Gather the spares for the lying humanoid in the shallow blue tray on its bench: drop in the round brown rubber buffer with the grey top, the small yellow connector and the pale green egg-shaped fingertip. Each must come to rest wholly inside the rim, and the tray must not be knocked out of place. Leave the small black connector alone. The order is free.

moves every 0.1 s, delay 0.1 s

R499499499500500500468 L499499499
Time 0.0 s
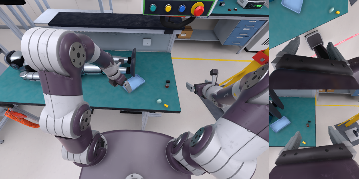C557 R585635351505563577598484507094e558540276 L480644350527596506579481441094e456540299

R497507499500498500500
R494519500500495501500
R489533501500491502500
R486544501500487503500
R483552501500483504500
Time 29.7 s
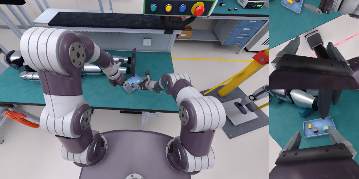C557 R503686391448559562576500565094e538593319 L480644350528596506579481442094e456539299

done
